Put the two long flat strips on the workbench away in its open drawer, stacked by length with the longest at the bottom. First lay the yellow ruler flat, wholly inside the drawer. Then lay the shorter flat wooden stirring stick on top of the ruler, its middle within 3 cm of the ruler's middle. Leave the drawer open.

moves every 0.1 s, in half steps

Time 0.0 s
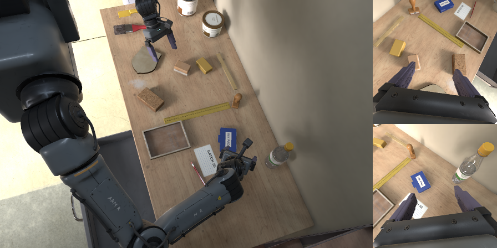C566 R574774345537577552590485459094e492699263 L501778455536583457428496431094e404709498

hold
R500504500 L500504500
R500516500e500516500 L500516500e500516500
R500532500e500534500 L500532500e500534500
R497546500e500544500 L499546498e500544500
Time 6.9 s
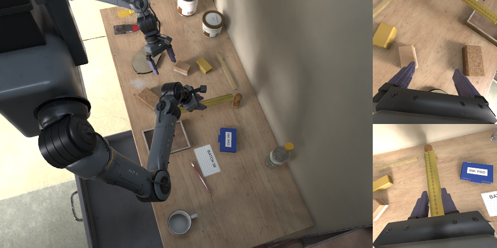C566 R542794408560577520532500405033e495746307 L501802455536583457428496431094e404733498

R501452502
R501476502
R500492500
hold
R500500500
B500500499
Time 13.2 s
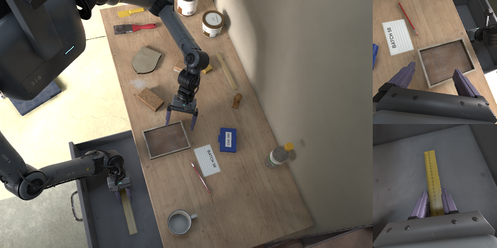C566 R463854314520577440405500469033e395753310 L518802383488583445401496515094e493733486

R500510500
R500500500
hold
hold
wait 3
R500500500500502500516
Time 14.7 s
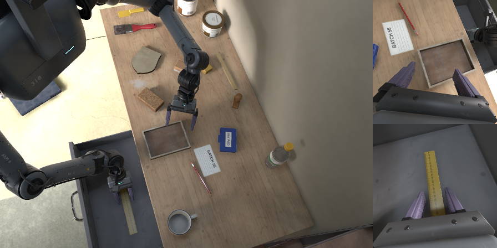C566 R463854314520577439405500469049e395753311 L518802383488583445401496515094e493733486

R499456498 L527498548
R502434499 L543498571
R502422496500498500500 L554496585500498500500
R501420492501490502500 L559496591497488500500
R499426486501480502500 L560496588494476499500e479456556
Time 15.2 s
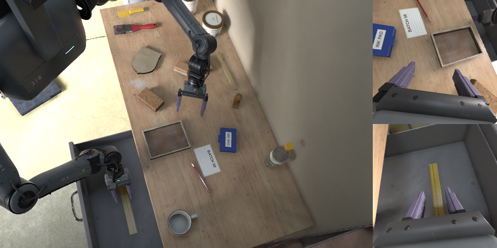C566 R463836313522578441406500466049e392747297 L530801402491582444401497512094e493722497

R495434478500474500500 L560496588493468498500e471458555
R494442471500472500540 L562496584493464495460e473458549
R495448468500470500540 L564496584493464495460e472464541
R490452466501470502540 L566496583495464497460e473472533
R485452466501470502540 L567498585495464497500e475480526
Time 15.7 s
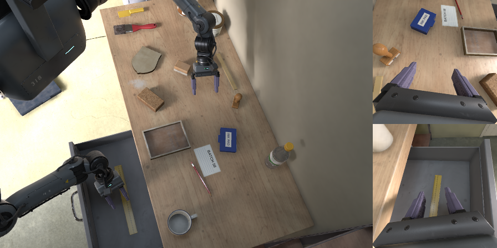C566 R461820306536578449418500442049e384734280 L547800426512579440402499479082e486712509

R482454466500470500540 L567498585495468497462e481488518
R479456465500472500537 L567502585497482497500
R475458466501472502500 L569506583499494498500
R469462469501470502500 L570512582
R463466471500472500500 L566522580
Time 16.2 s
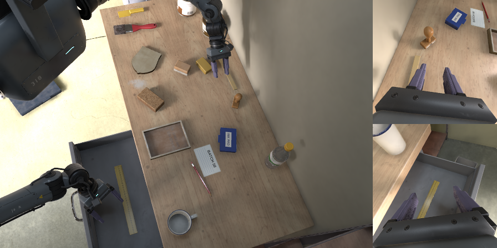C566 R454808296548579462438500422089e368718268 L566801449522577440406499465044e488709509

R460470473500476500500 L552534566
R461474478500482500500 L539544548
R468480483 L522544526
R478488489500498500500 L509534511
R489494496 L504518505
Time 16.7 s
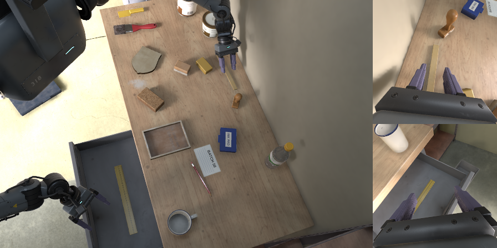C566 R445802291553579468449500414094e356707265 L575810460522576439406499465044e496715500

hold
hold
hold
L500508500
L500516500502498499500
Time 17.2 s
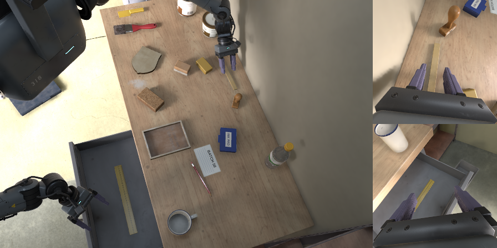C566 R444802291553579468449500414094e356707265 L575812460522577440406500465044e496716499

L500516500
L499514498500498500500
L500510500
L500506500
hold
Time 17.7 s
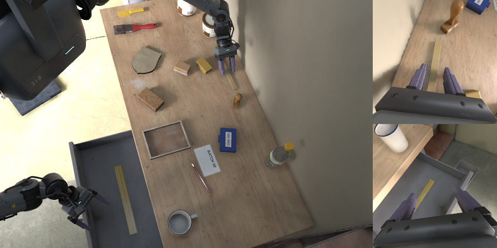C566 R444802291553579468449500414094e356707265 L575815460524577441407500463044e496718498

L500500500
L500500500500500500468
hold
hold
hold
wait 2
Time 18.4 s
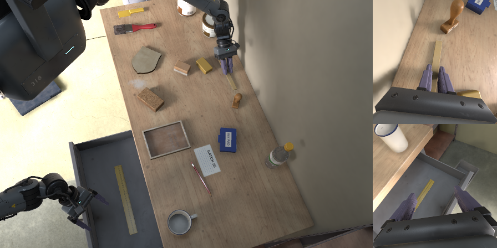C566 R445802291553579468449500414094e356707265 L575816460524577441407500463018e496718497

L500496500
L500480500500500500492
L501460502
L500446503e484472531
L500442500
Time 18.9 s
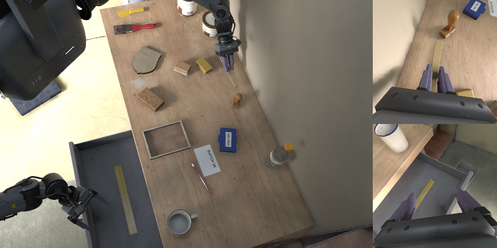C566 R445802291553579468449500414094e356707265 L576808460524577441407501463018e494714502

L499462498
hold
hold
hold
hold
L500500500
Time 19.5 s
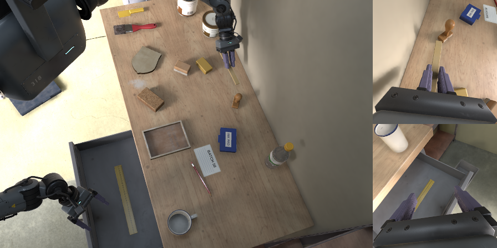C566 R445802291553579468449500414094e356707265 L575803460524577441407500463018e493711505

hold
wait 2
L499474498
L495448491
L485432469
L472430440e476466530
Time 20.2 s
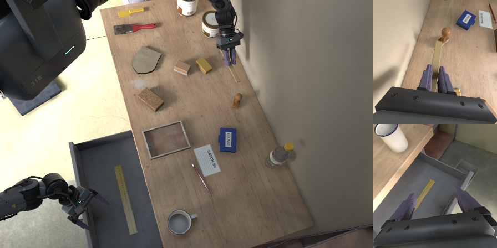C566 R445802291553579468449500414094e356707265 L574793457524577441407501463018e491704510

L460452417e474490519
L451476406497502500500e479510509
L448492403e486522501
L447502404500502500500e492528494
L447508401500502500500e497532487
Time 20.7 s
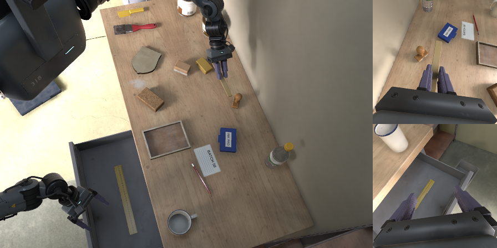C566 R444802291553579468449500414094e356707265 L561787432523577440407501464018e486706512

L445512402e498540481
L442514405498502501500e495546478
L441516406e497550474
L441516406500502500500e496554470
L439516408500504500500e494558464
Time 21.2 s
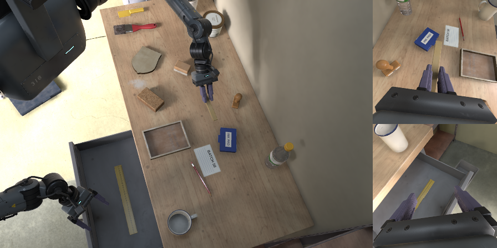C566 R444802291553579468449500414094e356707265 L545791406522577440406500466018e485719505

L438516409
L439514410
L436512410500502500500
L435512411
L432512411500502500500e480558447
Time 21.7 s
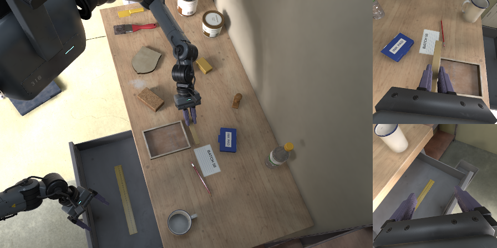C566 R445802291553579468449500414094e356707265 L529794383521577439405500468018e483735492

L432510414e475556445
L430508415499502498500e477550444
L428508416e476546442
L427506418500502500500e473544439
L424506417e472540438
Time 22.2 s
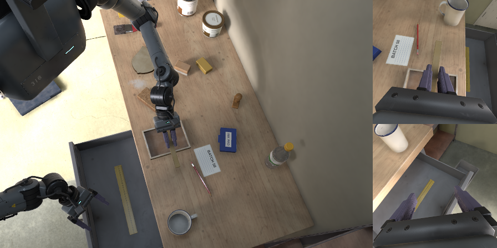C566 R444802291553579468449500414094e356707265 L508797357520577439405501469018e476749476

L424506417e473534439
L424508420e474530441
L424508423e479524440
L421510423e490518438
L421514423e515508433
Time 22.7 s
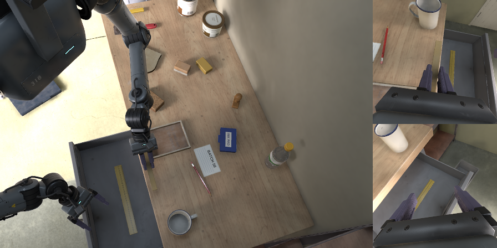C566 R444802291553579468449500414094e356707265 L486800335520577439405500470018e470756459

L423522426498500501500e531500428
L428538432e524498426
L433558441e498504429
L445578455e479508440
L458594468e471508449
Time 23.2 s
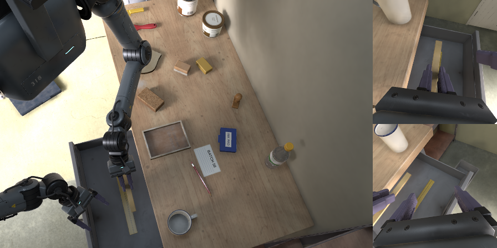C566 R444802291553579468449500414094e356707265 L468813317520577439405500470018e473757439

L475602479e469506456
L484606487e468504459
L491598495500500500500e471502462
L493586498e474500465
L497572500e475500466
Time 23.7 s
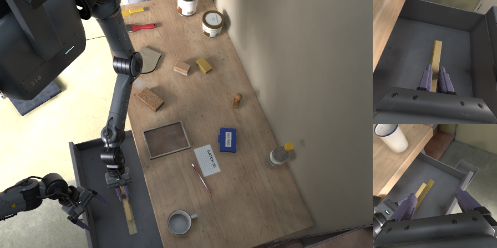C566 R444802291553579468449500414094e356707265 L463837314520576438405500470018e464758428

L500560500
L500546500
L498534501
L498524501
L501516502
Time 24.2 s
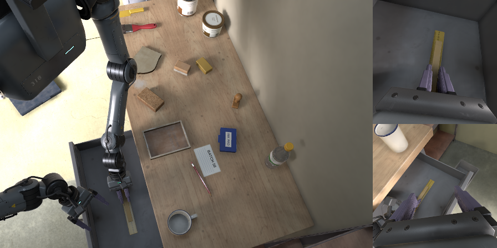C566 R444802291553579468449500414094e356707265 L463852314520576439405500470018e460757421

L502510499
L502506499500500500512
hold
hold
hold
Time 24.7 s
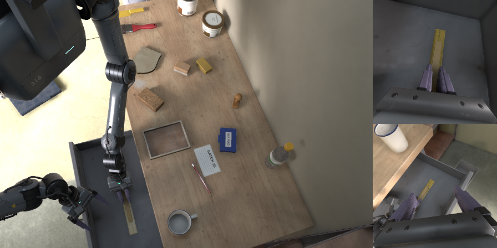C566 R445802291553579468449500414094e356707265 L463853314520576438405500470018e459757419

hold
hold
hold
hold
L500480500
L498454501500500500540
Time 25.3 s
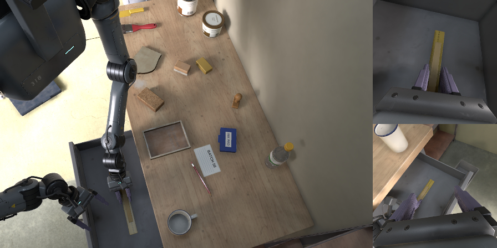C566 R444802291553579468449500414094e356707265 L463850314520576439405500470030e460757421

L501426502500500500540
L500406500500500500540
L502396499500500500540e526502544
L500394500500500500540e522500536
L499394498500500500533e522498526
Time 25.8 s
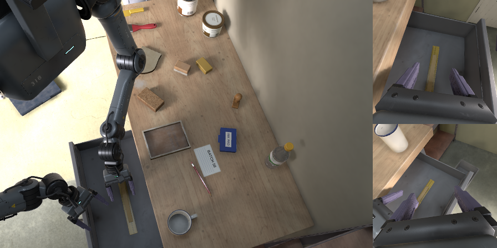C566 R444802291553579468449500414094e356707265 L463826314520576439405500470076e468758433

L500398497
L500412497e534490506
L500434500e534488500
R500500500 L500464500
hold
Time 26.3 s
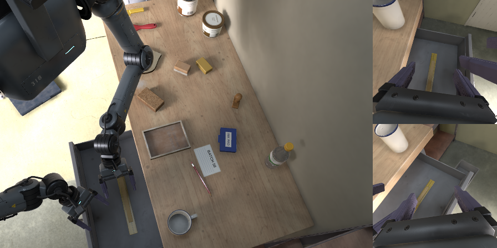C566 R445802291553579468449500414094e356707265 L463806314520576439405500470094e475756435

hold
hold
hold
hold
L500500500
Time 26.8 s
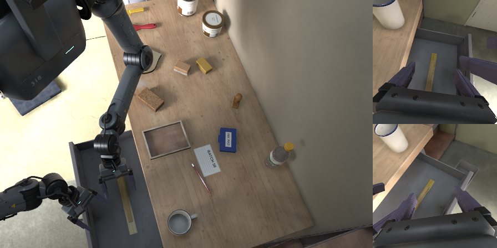C566 R444802291553579468449500414094e356707265 L463806314520576439405500470094e475756435

hold
hold
hold
hold
hold
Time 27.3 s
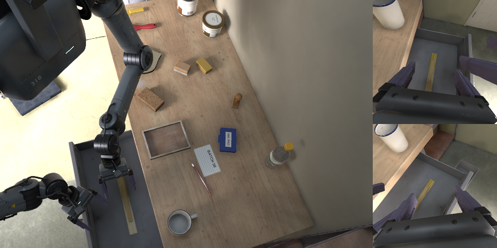C566 R444802291553579468449500414094e356707265 L463806314520576439405500470094e475756435

done
